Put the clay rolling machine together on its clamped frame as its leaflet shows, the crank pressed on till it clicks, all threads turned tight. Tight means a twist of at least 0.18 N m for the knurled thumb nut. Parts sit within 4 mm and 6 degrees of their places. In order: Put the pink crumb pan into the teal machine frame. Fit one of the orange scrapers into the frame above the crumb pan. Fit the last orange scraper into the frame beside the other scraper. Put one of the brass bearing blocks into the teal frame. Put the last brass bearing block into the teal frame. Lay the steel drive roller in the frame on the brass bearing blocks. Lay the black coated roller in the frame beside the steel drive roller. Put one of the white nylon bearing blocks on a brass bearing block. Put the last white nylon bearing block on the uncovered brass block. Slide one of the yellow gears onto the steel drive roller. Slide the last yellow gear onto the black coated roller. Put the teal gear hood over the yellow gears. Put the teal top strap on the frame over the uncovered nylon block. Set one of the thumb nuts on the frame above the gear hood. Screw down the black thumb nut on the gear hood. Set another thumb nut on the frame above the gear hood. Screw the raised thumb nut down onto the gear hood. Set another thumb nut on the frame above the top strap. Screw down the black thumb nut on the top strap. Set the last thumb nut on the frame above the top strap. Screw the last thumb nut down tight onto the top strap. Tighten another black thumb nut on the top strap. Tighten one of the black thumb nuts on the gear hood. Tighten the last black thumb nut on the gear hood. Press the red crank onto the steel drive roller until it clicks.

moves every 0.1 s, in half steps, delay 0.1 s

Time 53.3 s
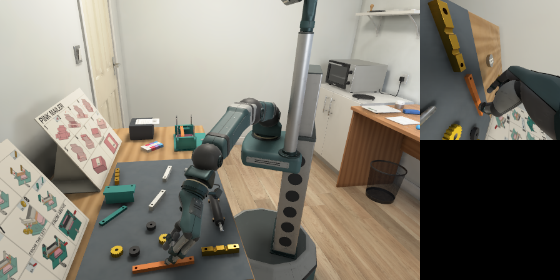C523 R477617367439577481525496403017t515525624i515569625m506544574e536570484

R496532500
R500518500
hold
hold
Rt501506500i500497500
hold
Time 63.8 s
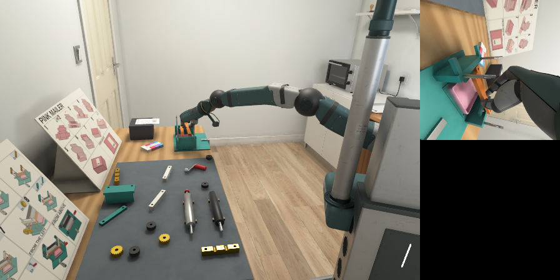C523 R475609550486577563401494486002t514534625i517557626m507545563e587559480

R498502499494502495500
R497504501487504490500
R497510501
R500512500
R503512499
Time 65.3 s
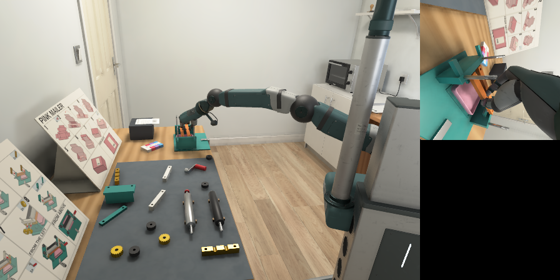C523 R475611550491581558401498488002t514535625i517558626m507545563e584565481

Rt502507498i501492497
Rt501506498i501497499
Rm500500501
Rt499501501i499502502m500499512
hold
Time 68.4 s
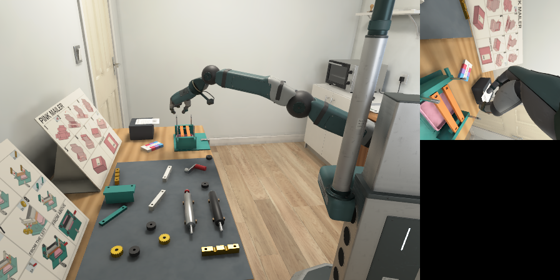C523 R465587539482581556404498472014t515526624i515567625m507544574e582563488

B562504569
R499500497 B566504575
B569505577
R500500500 B571505579
B572505580
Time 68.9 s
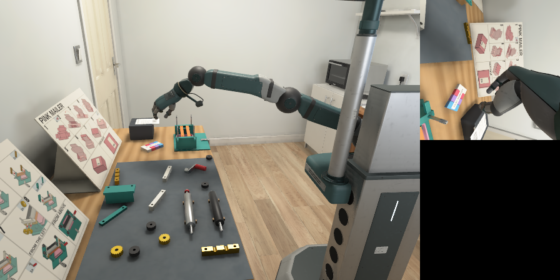C523 R447587517466581548417498445014t515526624i515567625m507544574e573563505

B571505579
B569505578
B566505575
B563505571
B559504565
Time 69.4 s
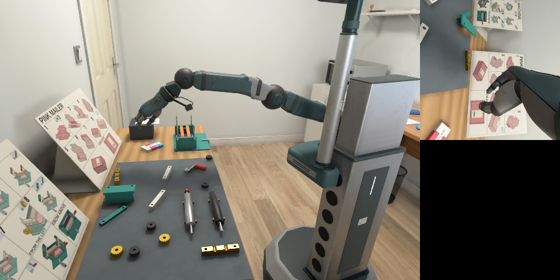C523 R437587494455581538434498425014t515526624i515567625m507544574e564563514

B553504557
R500500500 B546503551
R501498498 B539503543
R499500502 B531502533
B523502523
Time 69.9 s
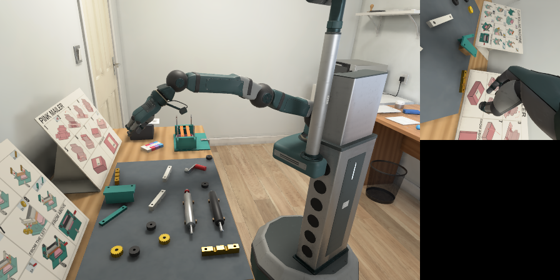C523 R434587475448581528450498413014t515526624i515567625m507544574e553563521

R501500503 B514501513
R501498503 B506501505
B502501506
B503501516
B507501529
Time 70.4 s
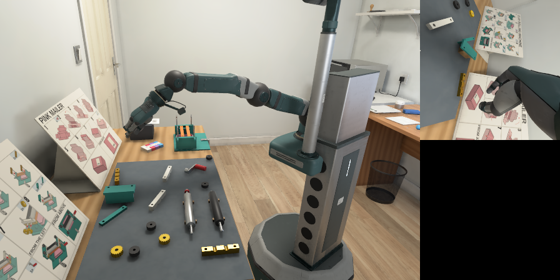C523 R433587473447581526454498411014t515526624i515567625m507544574e550563523

R501500498 B511502539
R501500498 B513502546
B515502552
B517502558
R501500498 B519502565
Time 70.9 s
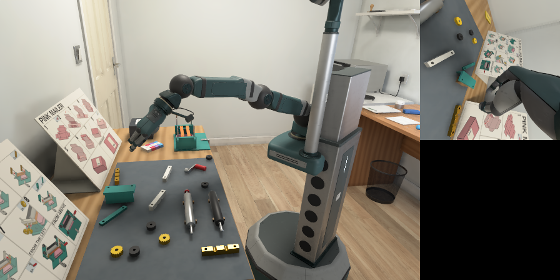C523 R446587440443581515472498404014t515526624i515567625m507544574e550563512

B521502570
B522502574
R502498501 B522502575
B521503576
B521503575
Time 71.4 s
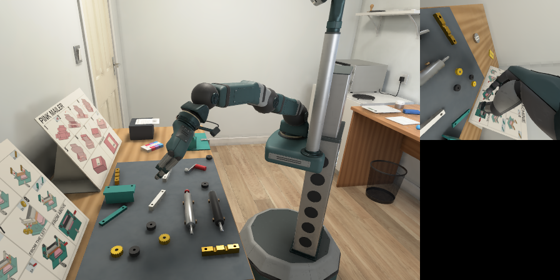C523 R472587403441581499498498400014t515526624i515567625m507544574e553563502

B520502571
B520502567
B518502562
B516502557
R499500502 B514502548
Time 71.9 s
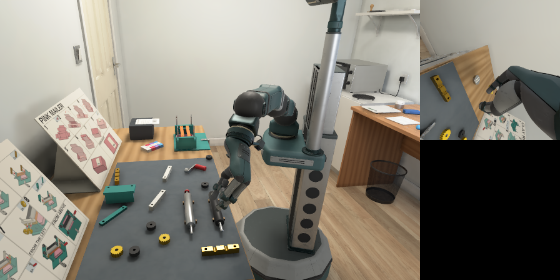C523 R508587374444581484525498403014t515526624i515567625m507544574e560563490

B512502541
R498498499 B509501531
R498500499 B505501521
B502501513
R499498502
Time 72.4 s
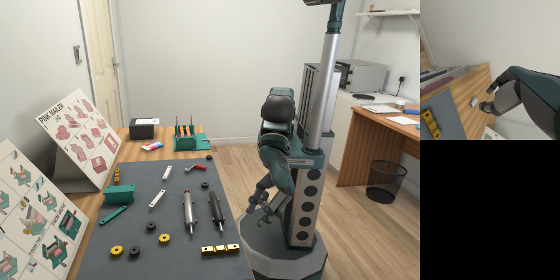C523 R526587364446581477537498407014t515526624i515567625m507544574e564563485

hold
hold
hold
hold
hold
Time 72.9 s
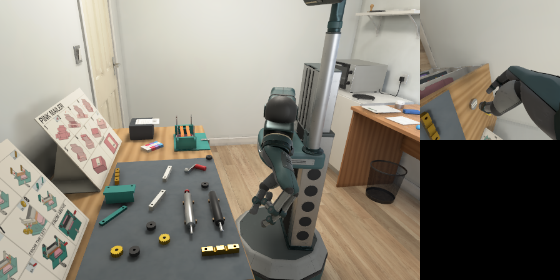C523 R527587363446581477538498407014t515526624i515567625m507544574e564563485

hold
hold
hold
R479528512500508496500t500498500i500502500 B500500500
R459558527502514490500
R452570537501518487500
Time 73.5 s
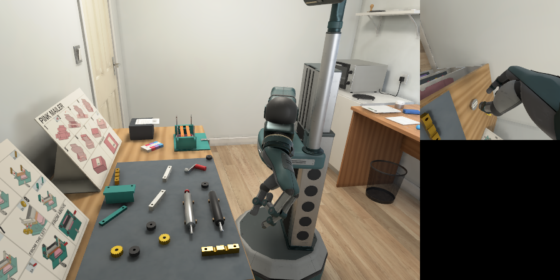C523 R525591365447582479534498406015t515526624i515568625m507544574e563558487

R458570542501518487500
R461568550501516489500
R467560551502514490500
R479540536501510494500
R492520516502504496500
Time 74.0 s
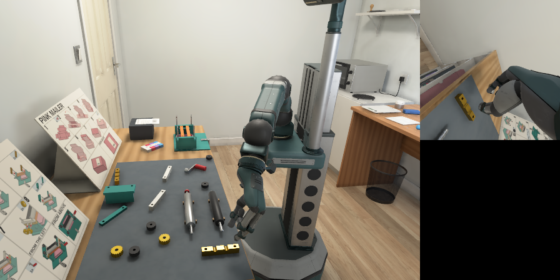C523 R515607376453587486521496402017t515525624i515569625m507544574e561550493

R497506505501502498500
hold
hold
hold
R483520499500502500500
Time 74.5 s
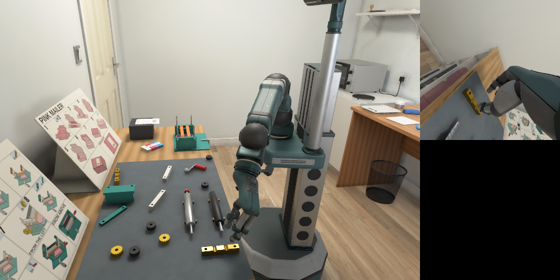C523 R514610378454588488518496402017t515524624i515569625m507544574e560549494

R466540497501506498500
R469546496
R483538499500502500500
R496532500
R497528501
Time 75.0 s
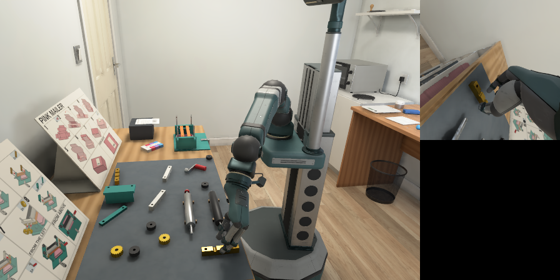C523 R509619378454588490515496401017t515524624i515569625m507544574e558554492

R500518500
hold
hold
Rt500505500i500495500
hold
Rt500505500
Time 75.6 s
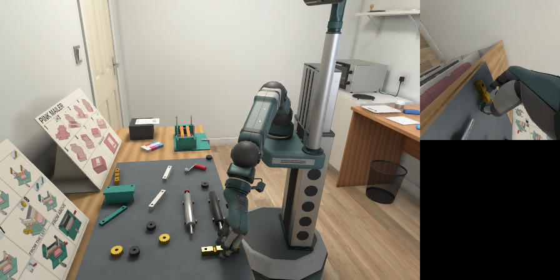C523 R509622378454588490515496401016t515525624i515568625m507544574e557555491

Rt500505500i500495500
Ri500495500
Rt500504500i500495500
Rt500504500i500499500
Rt500504500i500501500
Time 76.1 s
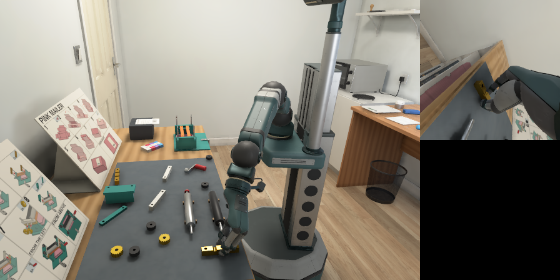C523 R509622378454588490515496401005t516533624i515561626m507544574e557555491

Rt499500500i500499500
Rt501509497i502488497m500500498
Rt502519492i504478491m500500497
Rt503527488i505472487
Rm500500497
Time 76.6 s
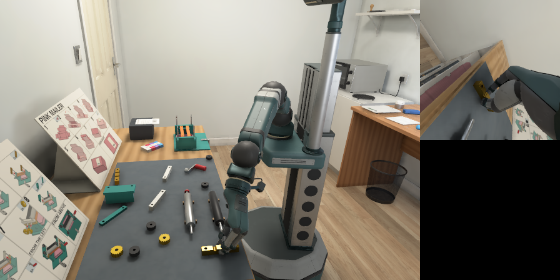C523 R509622378454588490515496401001t516535624i517558625m507544572e557555491

Rm500500497
R500500500m500500497
Rm500500497
hold
R500496500m500500497
R500474500
R500446500m500500497
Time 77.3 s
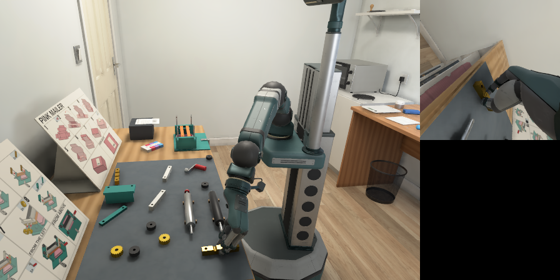C523 R509622378454588490515497401000t516536624i517558625m507544567e557555491

R499430502
R499428502m500500497
R500420500
R502410501
R502404501
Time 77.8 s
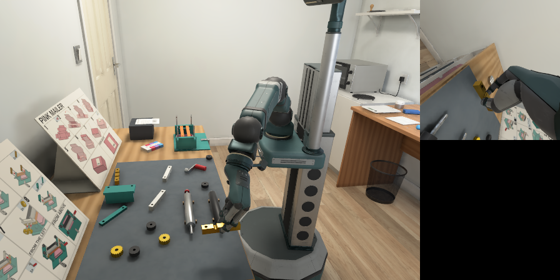C523 R509601378454588490515496401000t516536624i517558625m507544563e558551493

R500408500
R499438502
R499470502
hold
R498498499t504526489m500501500
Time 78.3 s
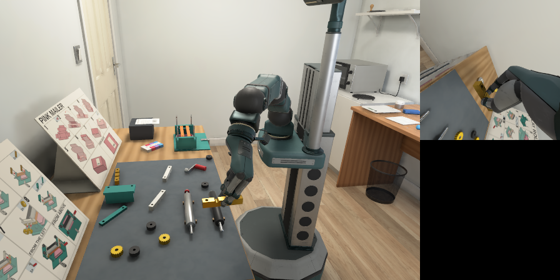C523 R509587378454588490515496401000t516536624i517558625m507544563e558552493

hold
hold
hold
B500500498
B498500491
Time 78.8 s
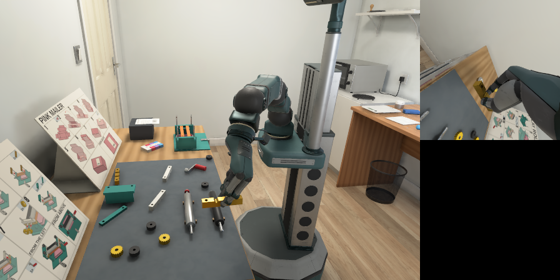C523 R508587378454588490515496401001t516536624i517558625m507545563e558553492

B496500482
B493500472
R499498502 B491500463
B489500455
R498498504 B488501447
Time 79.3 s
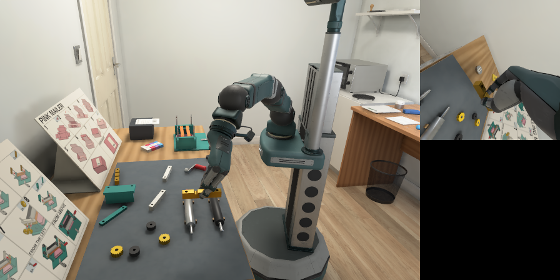C523 R492587389453588495504496400001t516536624i517558625m507545563e554553497

B486501440
B484501434
B483501429
R500498500 B483501424
B482501421
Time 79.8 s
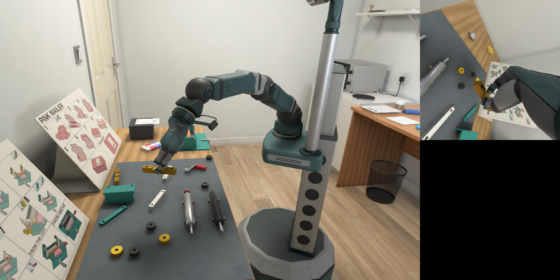C523 R461587420453588507479496402001t516536624i517558625m507545563e548552509

R499498502 B481502419
B480502417
B481502418
B482502421
B482502423
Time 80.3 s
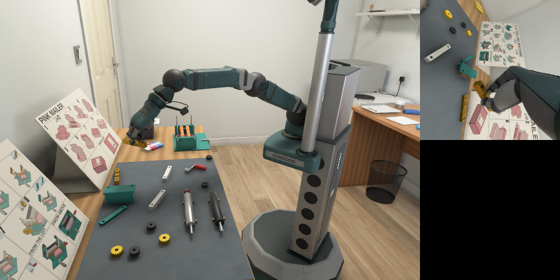C523 R437587462457588519453496412001t516536624i517558625m507545563e546553522

B483502425
B484501431
B485501436
B486501442
R502498501 B489501449
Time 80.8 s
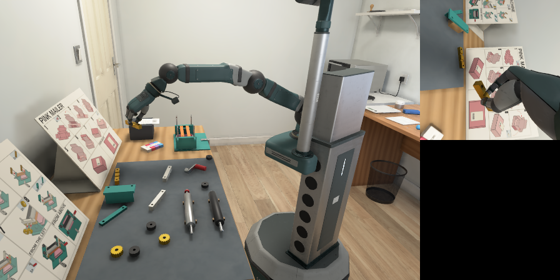C523 R426587506464588530432496427001t516536624i517558625m507545563e547553536

B491501457
R501498498t505526488 B493501466
B494501475
B496501484
R501500498 B499501493
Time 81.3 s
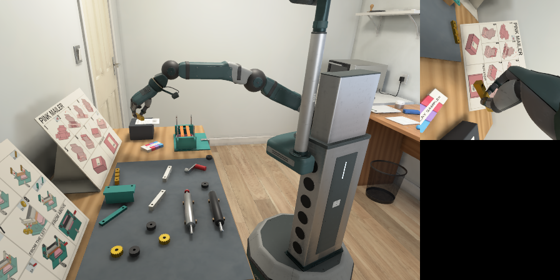C523 R425587529468588534423496437001t518536624i517558625m507545563e549552544

B505501497
B512501496
B520500490
B527500485
Rt501526489 B534500482
